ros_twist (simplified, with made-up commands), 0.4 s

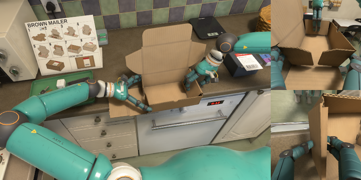R 457 -111 982, -2 34 -94, -3 94 34, 21, tips 0 -13 141, 12 24 147, -12 24 147. L 449 103 999, 3 -94 -35, -100 -4 0, 126, tips 0 91 136, 12 -89 137, -12 -86 140. Base. Camera -15 184 1617, 62 -5 -79, -14 -99 -5

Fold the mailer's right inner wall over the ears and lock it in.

right_twist: {linear: {x: 0.000, y: 0.001, z: 0.000}, angular: {x: -0.35, y: -0.02, z: 0.01}}
right_gripper: {position: 0.006}
right_thumb: {thumb_x: 0.000, thumb_y: 0.000, thumb_z: 0.000}
right_index: {index_x: 0.000, index_y: 0.000, index_z: 0.000}
right_middle: {middle_x: 0.000, middle_y: 0.000, middle_z: 0.000}
left_twist: {linear: {x: 0.000, y: 0.000, z: 0.000}, angular: {x: 0.00, y: 0.00, z: 0.00}}
left_gripper: {position: 0.126}
left_thumb: {thumb_x: 0.000, thumb_y: 0.000, thumb_z: 0.000}
left_index: {index_x: 0.000, index_y: 0.000, index_z: 0.000}
left_middle: {middle_x: 0.000, middle_y: 0.000, middle_z: 0.000}
cmd_vel: {linear: {x: 0.000, y: 0.000}, angular: {z: 0.000}}
